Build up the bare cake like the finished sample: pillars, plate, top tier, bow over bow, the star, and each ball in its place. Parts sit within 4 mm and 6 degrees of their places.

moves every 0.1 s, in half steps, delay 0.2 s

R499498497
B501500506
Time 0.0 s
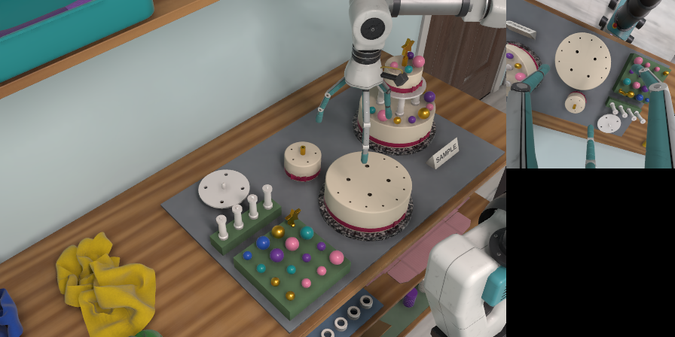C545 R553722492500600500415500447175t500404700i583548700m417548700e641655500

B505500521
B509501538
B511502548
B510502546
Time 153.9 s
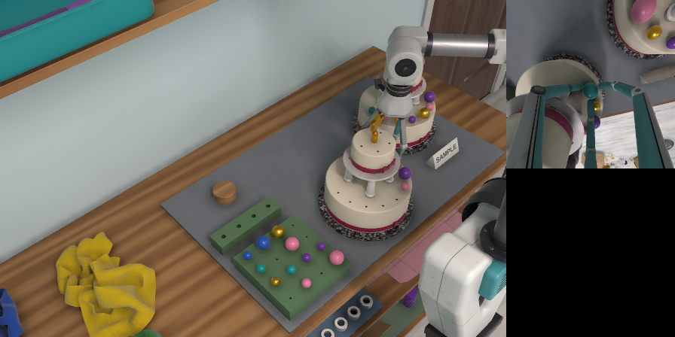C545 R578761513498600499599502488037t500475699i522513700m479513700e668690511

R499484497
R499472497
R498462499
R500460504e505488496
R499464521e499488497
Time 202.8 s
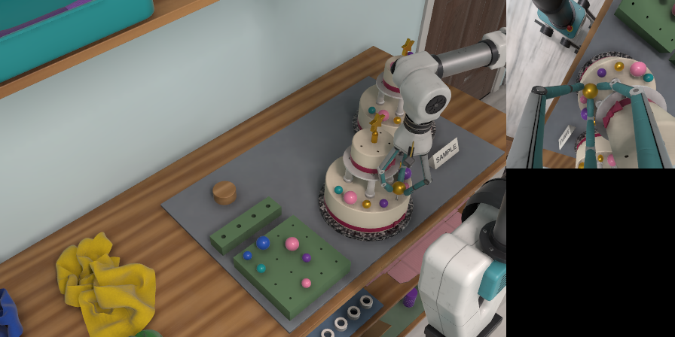C545 R579755477496600504433494574029t500478699i518510700m482510700e661683513

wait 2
R499512497
R499524497
R499532497
R500530496t500503500i496497499m504498499
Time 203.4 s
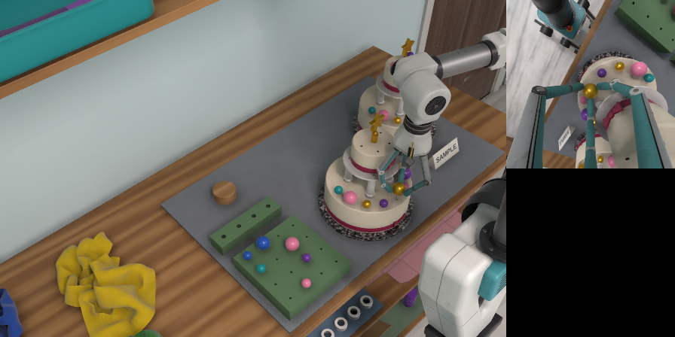C545 R579756477496600505433494574029t500478699i518510700m482510700e661684513

Rt500501500i499499500m501499500
Rt500499500i501500500m499500500
Ri501501500m499501500
R499500497t500498500i502501500m498501500
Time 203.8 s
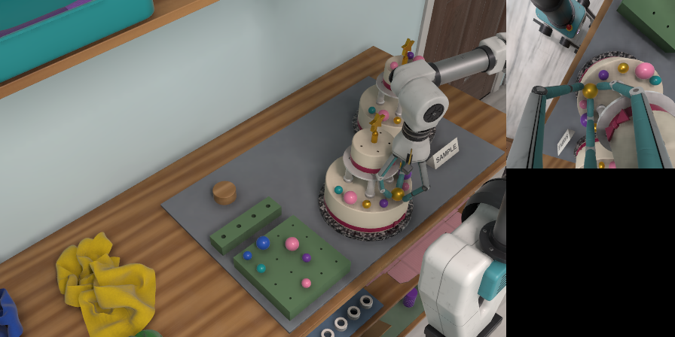C545 R579761477496600504433494574030t500477699i519510700m482510700e661685513

Rt500498500i502501500
hold
Ri502502500m498502500
hold
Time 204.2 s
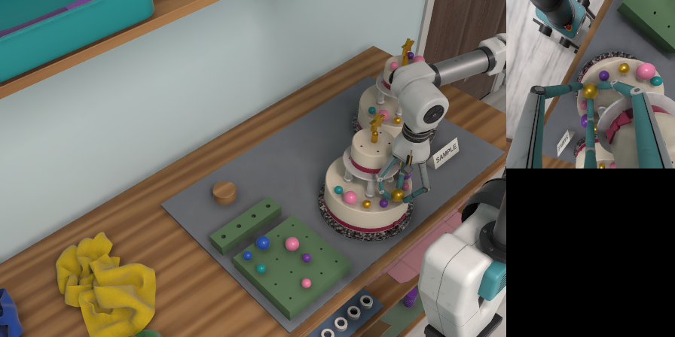C545 R579761477496600504433494574037t500475699i522512700m479512700e661685513

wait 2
R499486497
R499472497e510488492
R499458494
R500450488
R499442476500502500500
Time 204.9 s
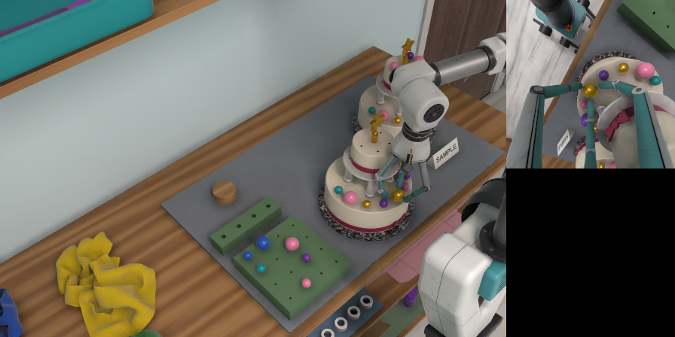C545 R579759477496600505433494574038t500475699i522513700m478513700e661684513

R493436461i499500499
R482432445498506499500
R465434434499508497500m501499499e431440505
R443450432499512497500t500504499i494496499m507496498e403436506
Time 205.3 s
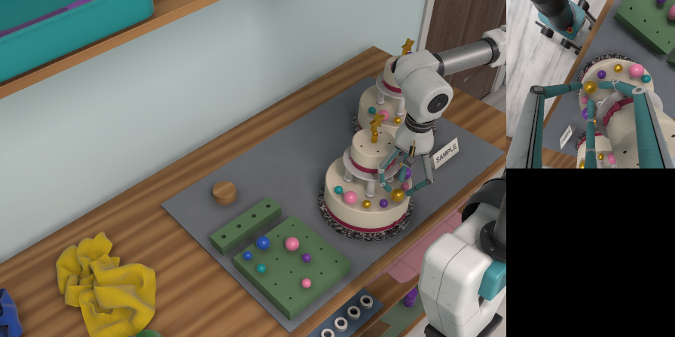C545 R579750474496600504434494575038t500475699i522513699m478513700e658678513

R418468438499514497500t500501501i499499501m501499500e385438507
R394490447497514498500t500504499i495497499m506497499e367452503
R377508455497514498500t500500501i502501501m498501501e357464499
R367522461497514501500
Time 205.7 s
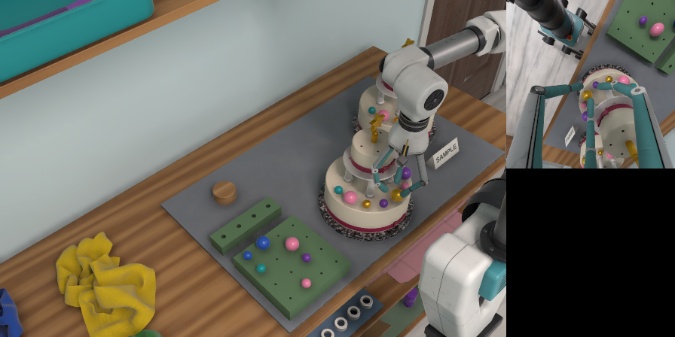C545 R569743464497600504439495579031t500477699i519511699m481511699e638667514

R362532465497514501500i502501501
R362538465497514501500
R363542463497512501500t500501500m501500500e360508475
R365544457499512502500m501500500
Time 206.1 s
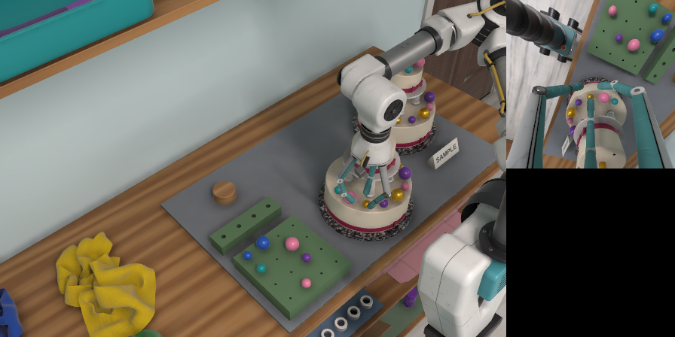C545 R548746458499600503445497584033t500477700i520511700m480511700e613665512

R367544449499514502500t500502500i498499500m501499500
R371544442499516502500t500501500i499499500
R374546437497516501500e373524448
R375544435497516501500
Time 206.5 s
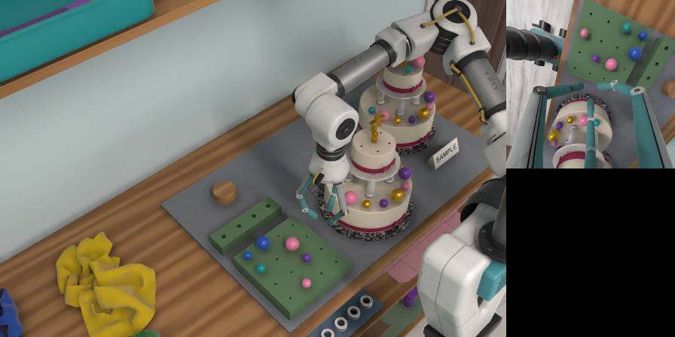C545 R527753452500600502452498587030t500479700i519511700m481511699e590667506

R380542436497516501500
R388538441499512502500
R402534449499510502500
R425530461
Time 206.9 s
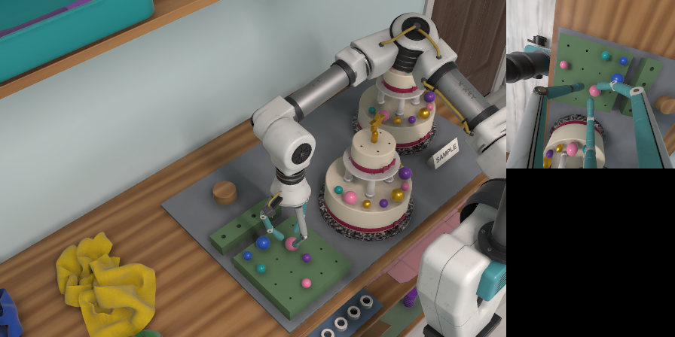C545 R507761442501600500460500592030t500479700i519510700m481510699e571671497

R448526473
R470518484
hold
hold
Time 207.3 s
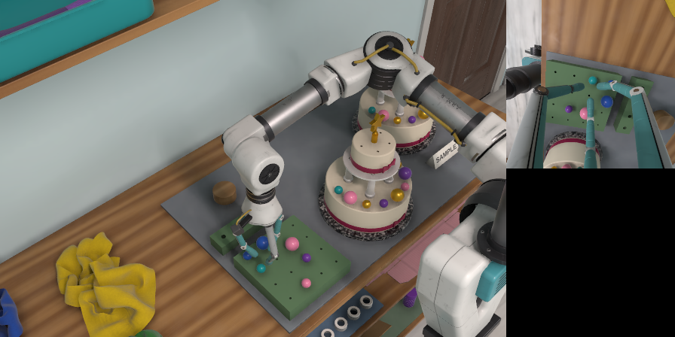C545 R495766436501600500463500593030t500479700i519510700m481510699e562675491

hold
hold
R501510498
R501524498
R501538498
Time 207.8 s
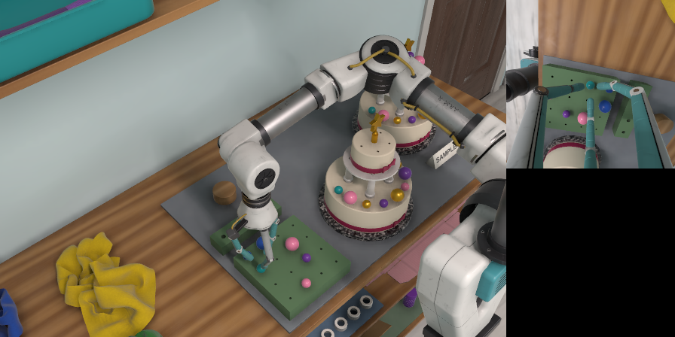C545 R494767436500600500463500593030t500479700i519510700m481510699e562676491

R499542497
R500540496e493520500
R500532496e493514500
R499520497e497508498
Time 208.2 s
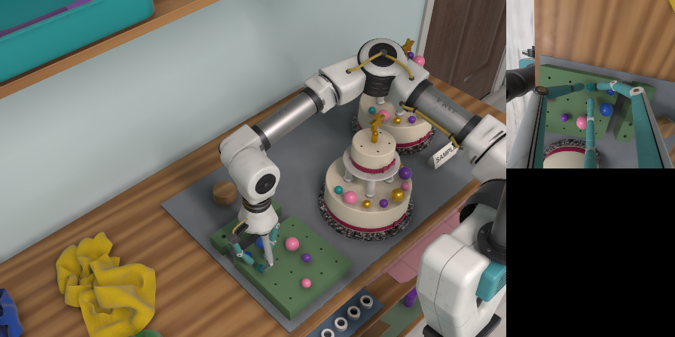C545 R494772436500600500463500593030t500479700i519510700m481510699e561679491

hold
R499502497
Rt500504500i497499500m503499500
Rt500506500i495498500m504498500
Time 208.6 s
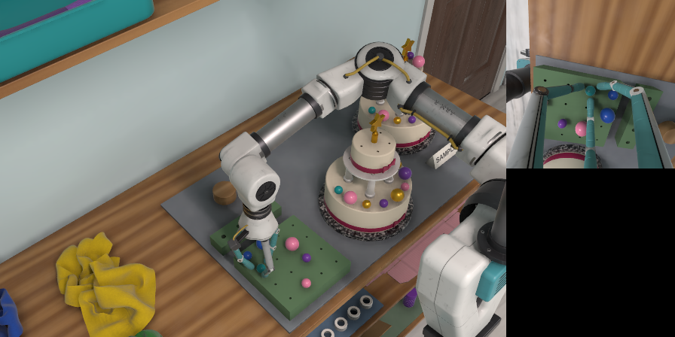C545 R494776436500600500463500593030t500479700i519510700m481510699e560680491

Rt500506500i495498500m504498500
Rt500506500i495497500m504498500
Rt500506500i495497500m504498500
Rt500501500i499499500m501500500
